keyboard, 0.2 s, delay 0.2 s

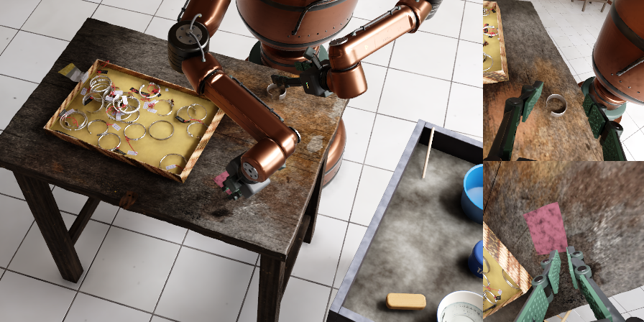R -22 1427 959, -27 91 31, 57 42 -71, 14. L 136 1331 1286, -49 57 66, 80 0 60, 72. Camera 1459, 0 80 59, 100 0 0

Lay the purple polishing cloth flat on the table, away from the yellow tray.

R> a1 r9 s14 k1 z22
